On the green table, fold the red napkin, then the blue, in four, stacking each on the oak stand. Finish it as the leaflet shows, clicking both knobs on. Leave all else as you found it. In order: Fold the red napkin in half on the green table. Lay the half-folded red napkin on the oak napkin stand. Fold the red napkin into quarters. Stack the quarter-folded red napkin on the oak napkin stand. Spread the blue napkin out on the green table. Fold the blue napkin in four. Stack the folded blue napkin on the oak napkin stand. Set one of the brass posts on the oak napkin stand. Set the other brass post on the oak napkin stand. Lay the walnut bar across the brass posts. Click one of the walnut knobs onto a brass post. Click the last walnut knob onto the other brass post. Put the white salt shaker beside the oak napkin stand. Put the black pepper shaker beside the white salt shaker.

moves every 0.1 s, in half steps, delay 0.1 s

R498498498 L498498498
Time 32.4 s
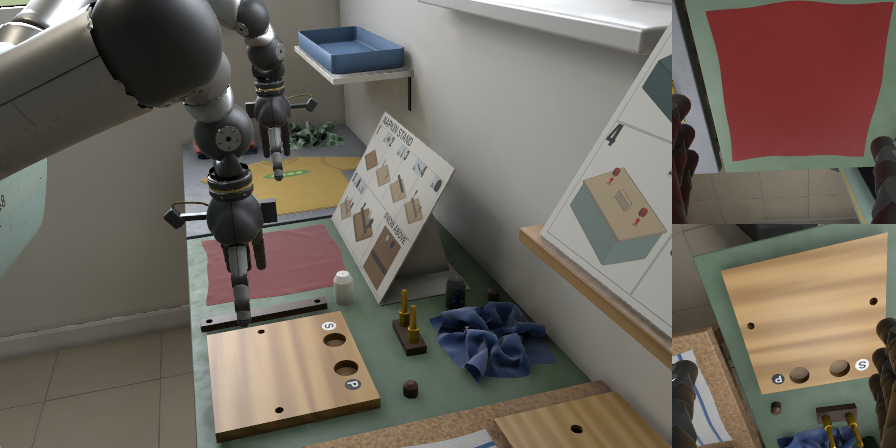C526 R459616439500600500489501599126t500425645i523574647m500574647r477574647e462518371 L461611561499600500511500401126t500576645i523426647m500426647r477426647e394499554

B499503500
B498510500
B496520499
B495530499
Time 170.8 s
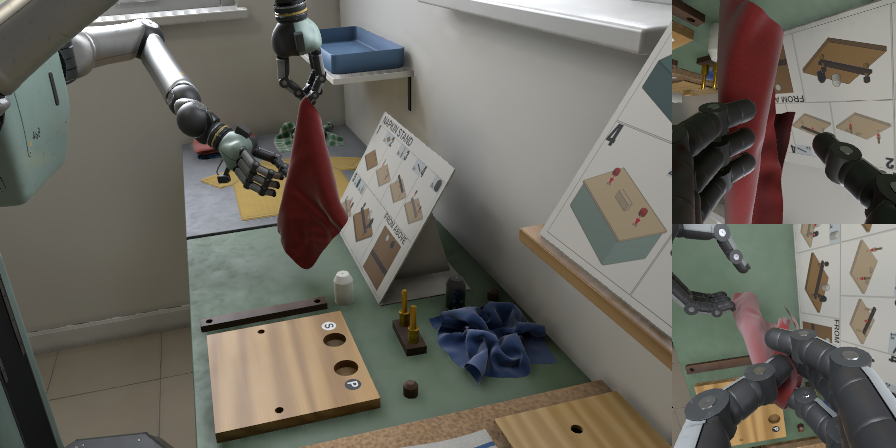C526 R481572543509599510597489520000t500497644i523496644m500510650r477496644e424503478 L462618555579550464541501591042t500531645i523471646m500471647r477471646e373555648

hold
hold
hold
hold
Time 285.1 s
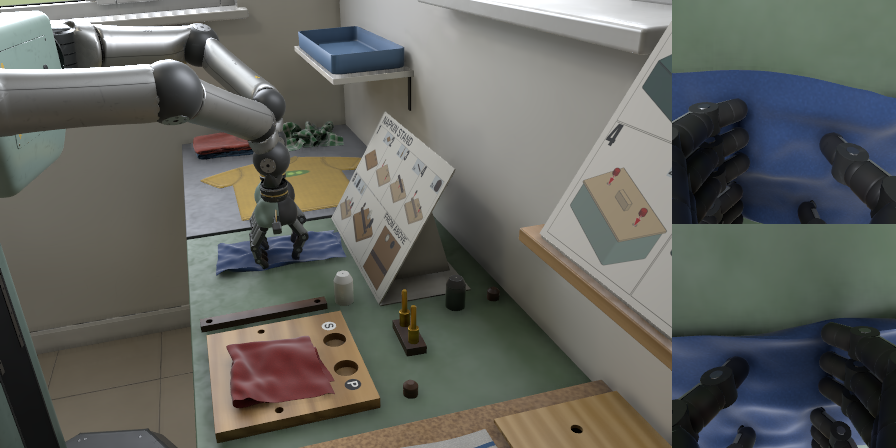C526 R459662549498600506402499481050t500465645i523535646m500533646r477533647e430554486 L456662571500600493598501518051t500535645i523466646m500467647r477468646e413557625

Rt500505500m500495500r500495500 Lt500495500i500504501m500505500r500505500
R500508498t500505500i500496501m500495500r500495500 L500506500t500495500i500500501m500505500r500505500
Rt500505500m500495500r500495500 Lt500495500m500505500r500505500
Rt500505500m500495500r500495500 Lt500495500m500505500r500505500
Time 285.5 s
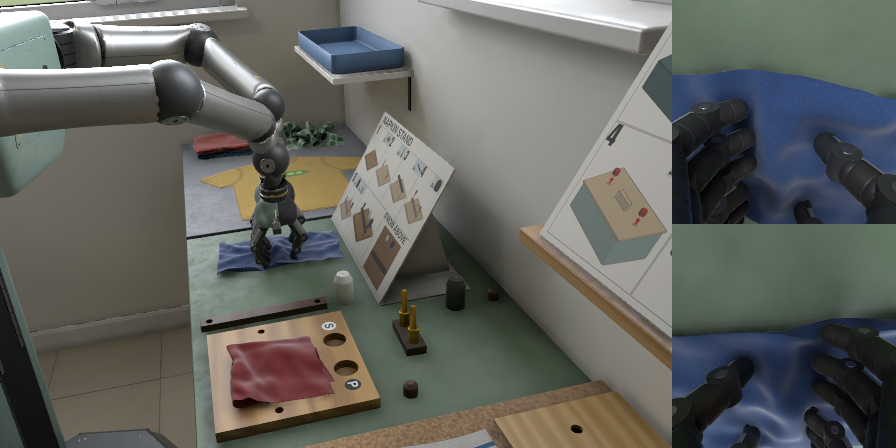C526 R459662549498600506402499481041t500469645i523534646m500528646r477527647e430554486 L456662571500600493598501518041t500531645i523466646m500472647r477473646e413557625

Rt500505500m500495500r500495500 Lt500495500m500505500r500505500
R500506498t500505500m500495500r500495500 Lt500495500i500500501m500505500r500505500
Rt500505500i500500501m500495500r500495500 L500504500t500495500m500505500r500505500
Rt500505500m500495500r500495500 Lt500495500m500505500r500505500
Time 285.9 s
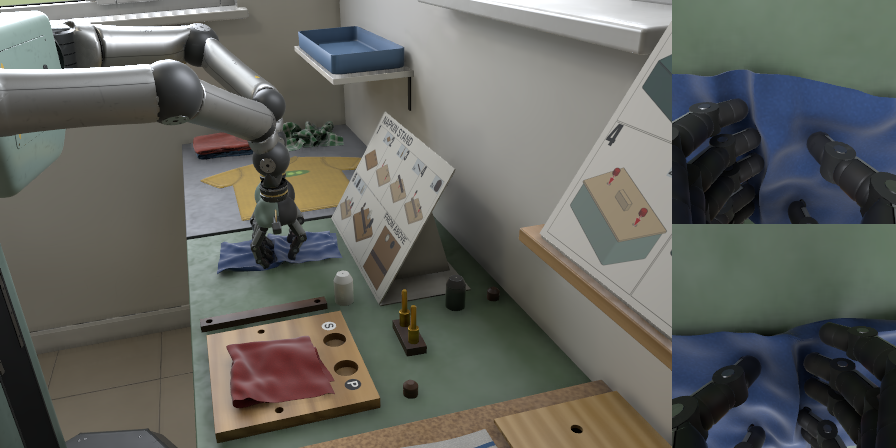C526 R459662549498600506402499481030t500474645i523534646m500522646r477521647e430554486 L456662571500600493598501518032t500526645i523466646m500476647r477479646e413557625

Rt500505500m500495500r500495500 Lt500495500m500506500r500505500
Rt500505500m500495500r500495500 L498506498t500495500m500506500r500505500
Rt500505500m500495500r500495500 Lt500495500m500506499r500505500
Rt500505500m500495500r500495500 Lt500495500m500506499r500505500
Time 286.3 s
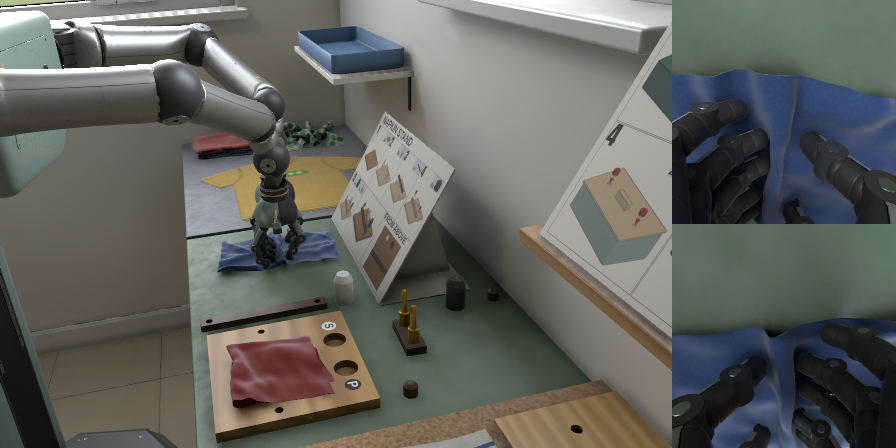C526 R459662549498600506402499481019t500479645i523534646m500516647r477516647e430554486 L456662571500600493598501518022t500520645i523466646m500481647r477484647e413557625

Rt500505500m500495500r500495500 Lt500495500m500506500r500505500
Rt500505500m500495500r500494500 Lt500495500m500505500r500505500
R500508498t500505500m500495500r500494500 Lt500495500m500505500r500505500
Rt500505500m500495500r500494500 Lt500495500m500506500r500505500
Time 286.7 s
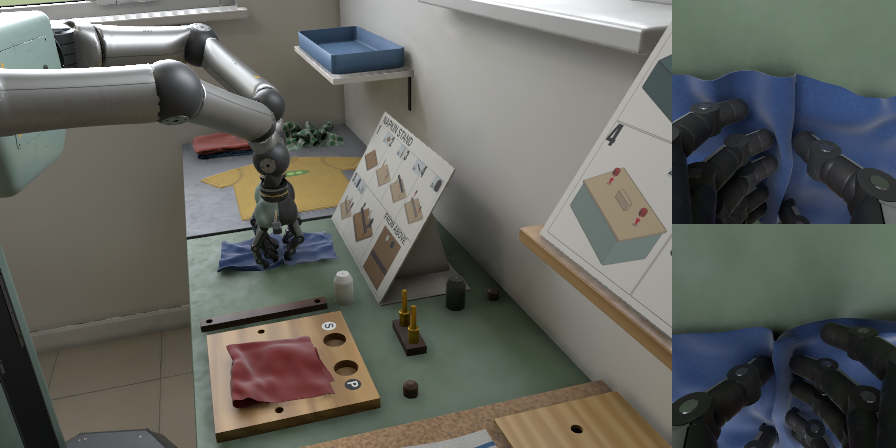C526 R459662549498600506402499481008t500485645i523535646m500511647r477509647e430554486 L456662571500600493598501518013t500515645i523466646m500485647r477490647e413557625

Rt500505500i500500501m500495500r500494500 L500504500t500495500m500503500r500505500
Rt500505500m500494500r500494500 L500506500t500495500m500501499r500505500
Rt500505500m500494500r500495500 Lt500495500i500498500r500506500
R497508496t500501499m500498499r500498499 Lt500494499r500506499
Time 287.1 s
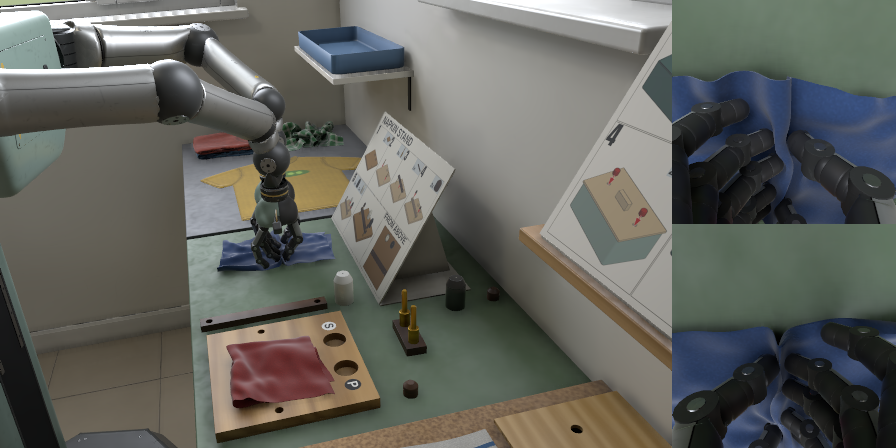C526 R459662549498600506402499481002t500488646i523535646m500508648r477504648e430554486 L456662571500600493598501518008t500511645i523466646m500485647r477494647e413557625

R497508496t500506497i500497500m500495498r500496498 L498506500t500494499
Rt500511495i500494499m500493497r500494497 Lt500498500i500500501m500501500r500503499
R499506496t500513494i500493499m500491496r500493497 Lt500495498i500503500m500503499r500504498
Rm500491497 Lt500491496i500505500m500506498r500507497
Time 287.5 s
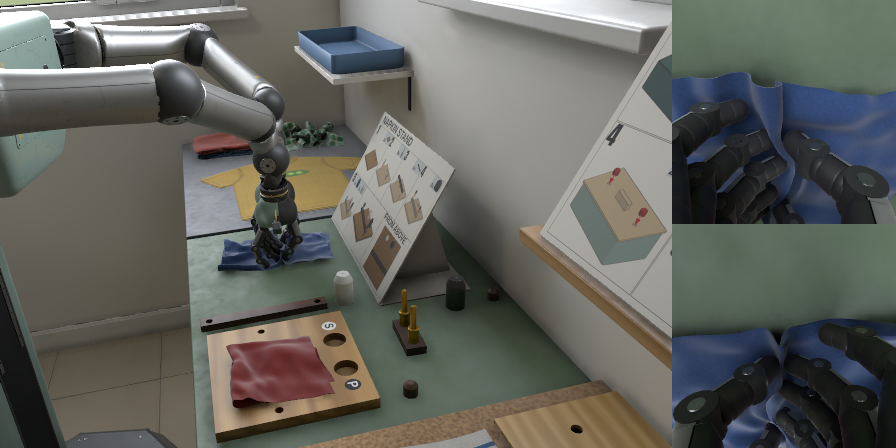C526 R459662549498600507402499481001t500489645i523532646m500507647r477501646e430554486 L456662571501600493598501518006t500509645i523466646m500485647r477497647e413557626

Lt500489495i500506500m500507498r500508497
hold
hold
R497488496 L498488502t500491496i500503500m500506498r500507497
